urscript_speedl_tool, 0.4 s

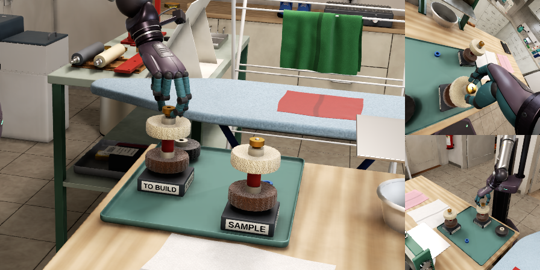R -47 407 1326, -1 100 0, 66 1 -75, 34, tips 15 23 124, 24 71 125, 6 72 125, -10 41 60, -22 40 54. Camera 587, 2 33 94, 100 -5 0

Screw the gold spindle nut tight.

speedl(in_tool([-0.001, -0.001, 0.001, 0.01, 0.01, -1.25]), a=5)
rq_move(167)
set_thumb([0.000, 0.000, 0.000])
set_index([0.000, 0.000, 0.000])
set_middle([0.000, -0.003, 0.000])
set_ring([0.000, -0.005, 0.009])
set_little([0.001, -0.003, 0.005])
